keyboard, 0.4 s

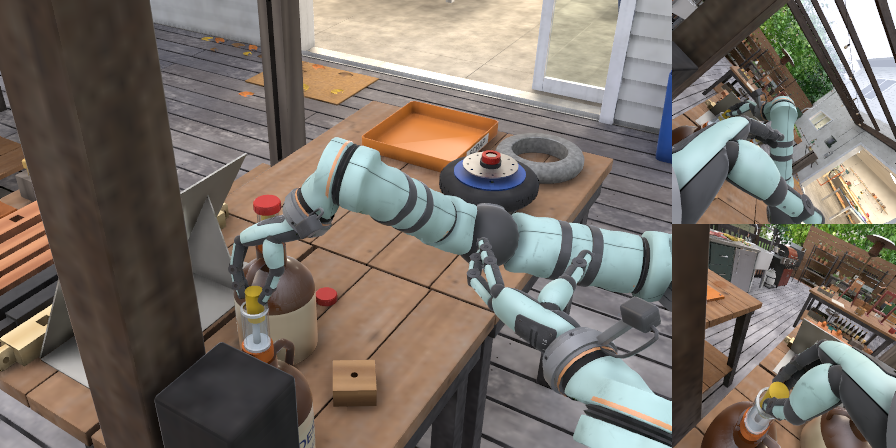R -120 583 750, -19 93 -31, -88 -2 48, 16, tips 13 23 104, 17 51 105, 4 52 106. L 186 430 606, 31 -17 94, 94 -9 -32, 81, tips 13 10 103, 18 -89 104, 3 -89 105. Base. Camera 898, -1 54 84, 100 2 0

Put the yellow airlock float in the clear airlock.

R> f8 x15
